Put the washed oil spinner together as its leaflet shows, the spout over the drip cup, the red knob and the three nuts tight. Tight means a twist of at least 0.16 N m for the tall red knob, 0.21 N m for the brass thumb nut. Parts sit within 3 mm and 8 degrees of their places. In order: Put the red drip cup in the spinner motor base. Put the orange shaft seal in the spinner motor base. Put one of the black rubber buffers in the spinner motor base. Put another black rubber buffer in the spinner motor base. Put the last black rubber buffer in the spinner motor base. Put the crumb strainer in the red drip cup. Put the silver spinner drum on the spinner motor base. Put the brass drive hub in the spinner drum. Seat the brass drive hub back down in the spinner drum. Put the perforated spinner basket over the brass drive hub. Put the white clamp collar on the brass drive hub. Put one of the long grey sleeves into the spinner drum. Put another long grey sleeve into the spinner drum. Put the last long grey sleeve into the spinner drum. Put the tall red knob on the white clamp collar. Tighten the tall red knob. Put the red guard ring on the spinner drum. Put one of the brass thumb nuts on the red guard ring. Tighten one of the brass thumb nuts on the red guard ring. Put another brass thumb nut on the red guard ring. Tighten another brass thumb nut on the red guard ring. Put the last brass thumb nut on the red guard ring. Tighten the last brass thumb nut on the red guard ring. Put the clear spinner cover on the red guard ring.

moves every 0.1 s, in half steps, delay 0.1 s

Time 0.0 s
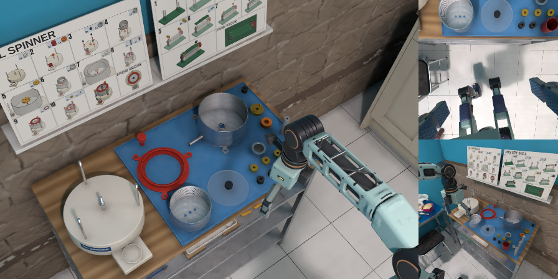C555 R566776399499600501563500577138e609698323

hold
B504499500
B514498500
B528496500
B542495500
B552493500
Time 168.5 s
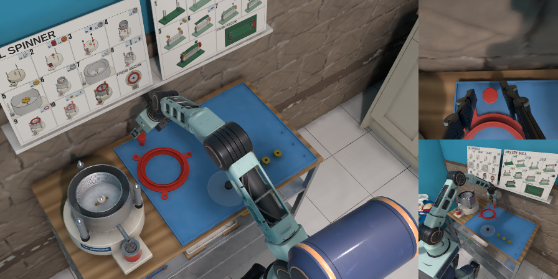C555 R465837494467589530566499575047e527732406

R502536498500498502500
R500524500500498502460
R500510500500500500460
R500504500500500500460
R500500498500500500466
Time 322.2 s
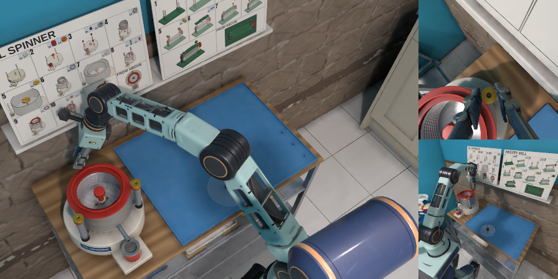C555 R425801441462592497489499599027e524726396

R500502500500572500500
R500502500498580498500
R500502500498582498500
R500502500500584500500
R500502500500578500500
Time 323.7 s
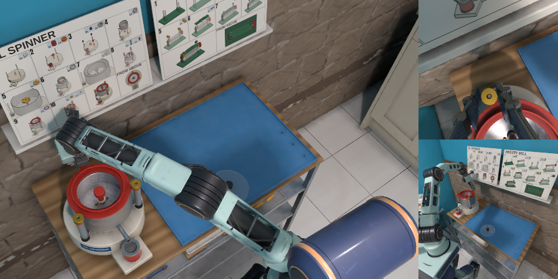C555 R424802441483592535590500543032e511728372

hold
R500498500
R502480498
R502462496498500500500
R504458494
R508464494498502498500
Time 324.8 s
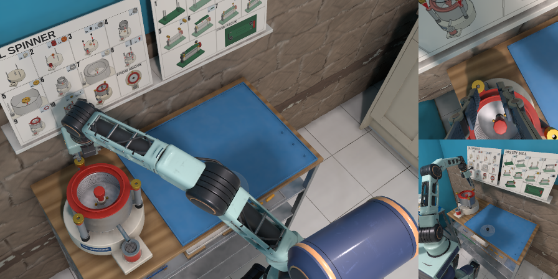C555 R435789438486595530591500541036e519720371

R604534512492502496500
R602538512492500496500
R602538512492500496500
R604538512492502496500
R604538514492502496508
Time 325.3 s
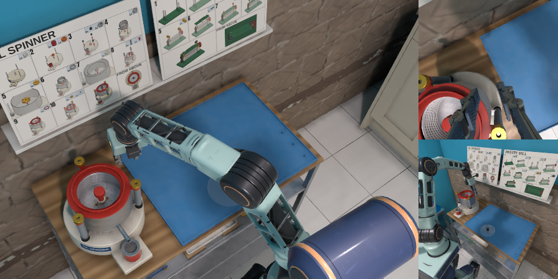C555 R463799441489597523592501540036e536709370

R602540514492502496500
R606540515492502494500
R604538514492502494500
R604538514492502496500
R606540515492502496500
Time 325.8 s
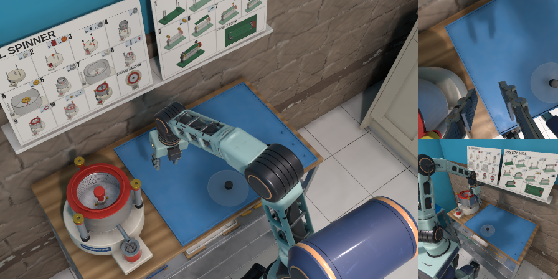C555 R491809444492598517592501539044e547704372

R602538512494502496500
R604540512492502496500
R602538514492502496500
R600542516492502496500
R596546512492502496500
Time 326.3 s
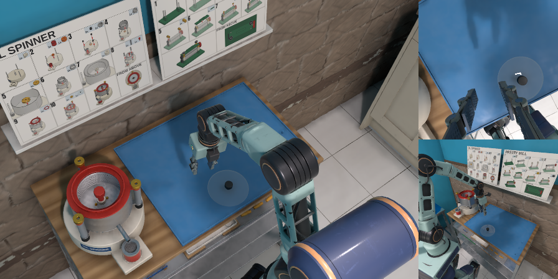C555 R520820448495599510593501537044e554703375

R586560510492502496500
R574570508490502494500e475522547
R544564507492502496500e469524545
R518548502496500496500
R506528500498500498500
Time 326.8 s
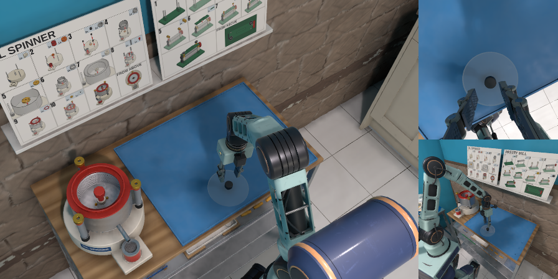C555 R540836450498600502593501536044e551707386

hold
hold
hold
R500516500
R500532500
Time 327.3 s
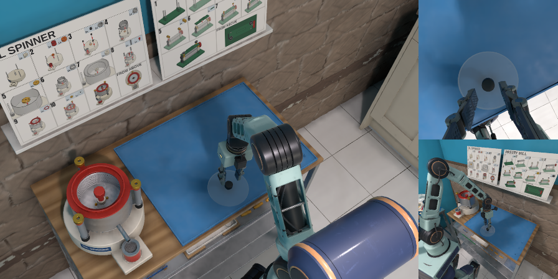C555 R541840450499600501593500536044e549708388

R500542500
R500542500
R500534500
R500522500
R500510500
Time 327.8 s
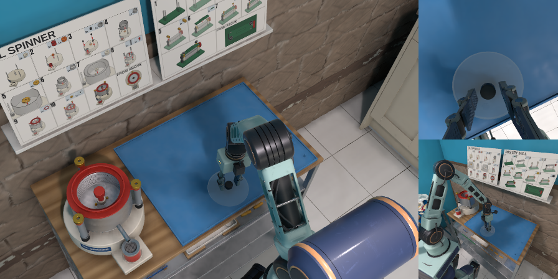C555 R541850451500600501594500535044e546712394

hold
R500500500
R500500500500500500460
R500500500500500500460
R500500500500500500460
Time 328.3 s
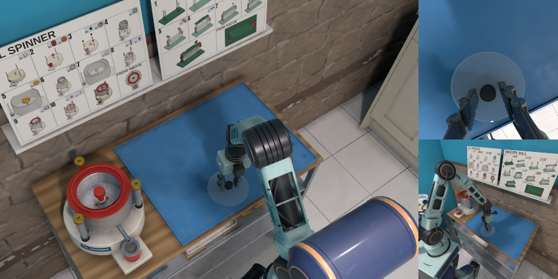C555 R541851451499600501593500536037e546713395

hold
hold
hold
R500496500
R500480500
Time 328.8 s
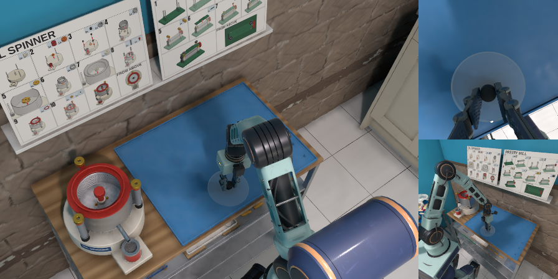C555 R541851450499600501593500536026e546713395

R500458500
R500428500500496500500
R500404500500494500500
R500394500500494500500
R498392500498492498500
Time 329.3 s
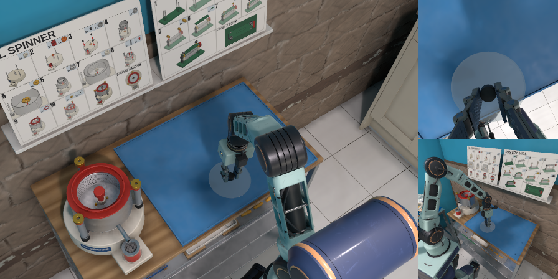C555 R541833450499600501592500538026e551707386

R488396496498490498500
R472396491500490500500
R450408483500486500500
R427428476498484500500
R411450472498484498500
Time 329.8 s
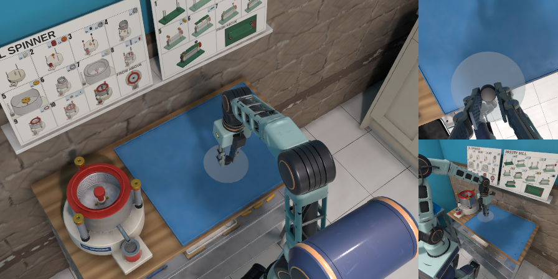C555 R535809448499600502589500546026e561700373

R401464468498482500500
R399472468500482500500
R399474468500482502500
R397476466500482502500
R399476466500484502500
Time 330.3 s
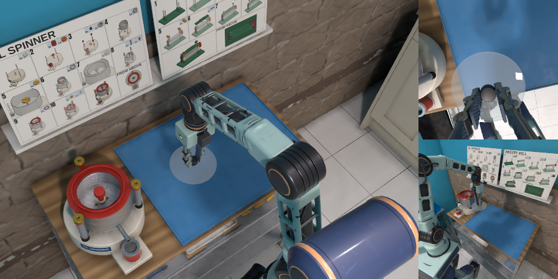C555 R506797439499600501579500562026e556701371

R397474466500482500500
R399474468498482500500
R397474468498482502500
R397474466500484502500
R399474466500484502500
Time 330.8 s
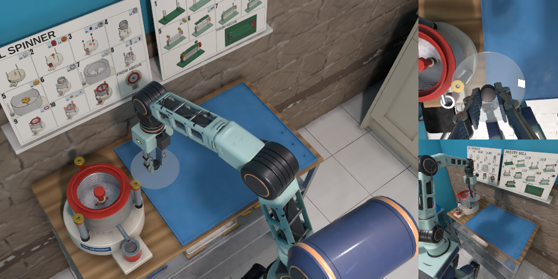C555 R478790431500600500568500573026e544705373

R397474466500482502500
R399476468500482502500
R401482468500482502500
R405500470500478502500
R413522472500474502500
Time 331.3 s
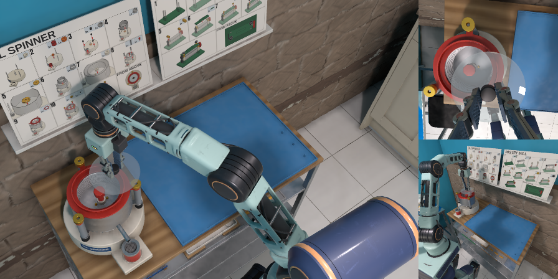C555 R451784422499600500554500584026e528714376

R444538483500480502500
R476540493500486502500
R496524500500492502500
hold
hold
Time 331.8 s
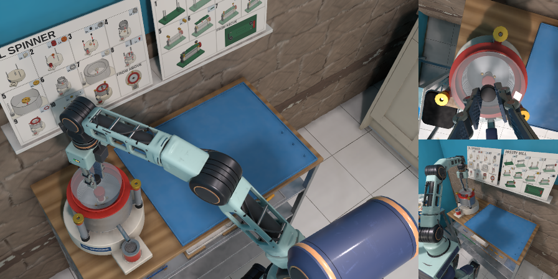C555 R441792419499600500542500591026e519722378

R500500500
R500502500
R500516500e494502492
R502530498
R502532498
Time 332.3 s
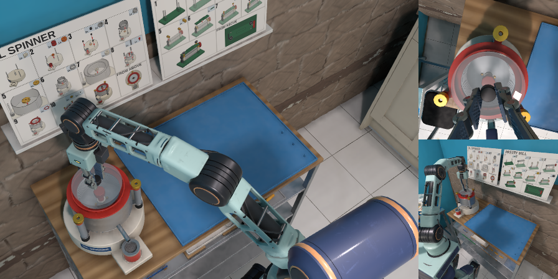C555 R441793419499600500542501591026e518722377

R502522500
R500514500
R500514500
R500516500
R500516500
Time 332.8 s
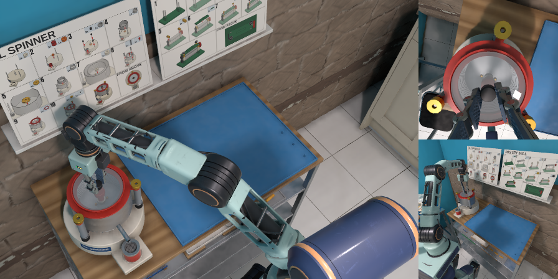C555 R441800419499600500542500591026e518722377

hold
R500502500
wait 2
R500504500500500498510
hold
R500500500500500500500
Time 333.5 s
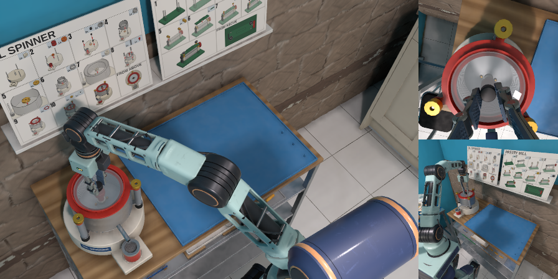C555 R441802419499600500542500591030e518723377

hold
R502486500
R502468500
R512444496502500502500
R526426489502500504500
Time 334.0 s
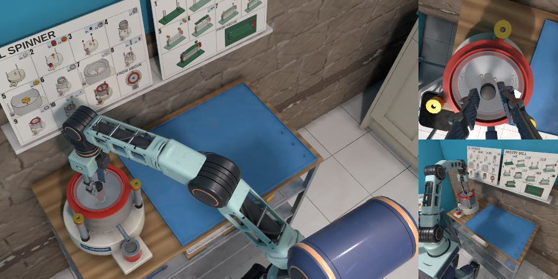C555 R441799419499600500542500591036e518722377

R545416479502500506500
R557422473504500508500
R565424472504500510500
R567426470504500508500
R561432473504500508500
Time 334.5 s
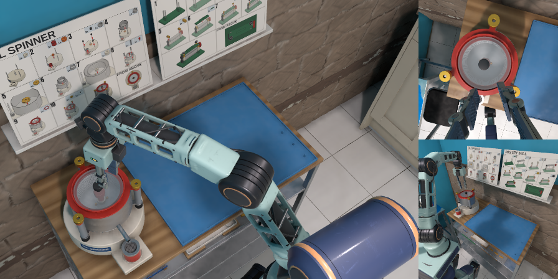C555 R453778413492600503542500591037e536708369

R551444477504500506500
R538458483502500504500
R522476491
R508490496
hold
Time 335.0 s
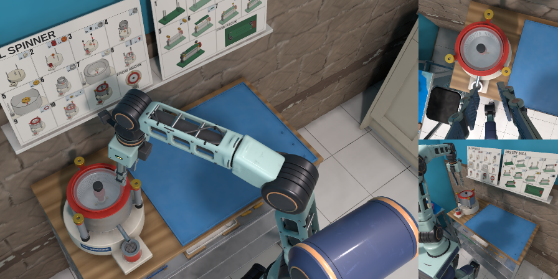C555 R465765407486599506542500591037e553701363

hold
R500500500
hold
hold
hold
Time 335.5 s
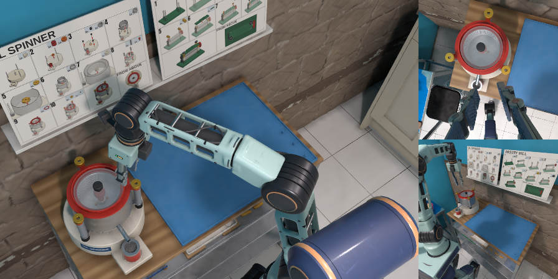C555 R466764407487599506542500591037e553701363

hold
hold
hold
hold
hold
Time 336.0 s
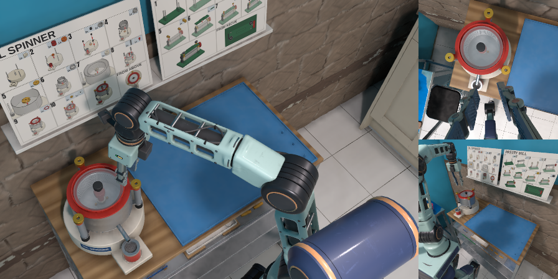C555 R466764407487599506542500591037e553701363

done
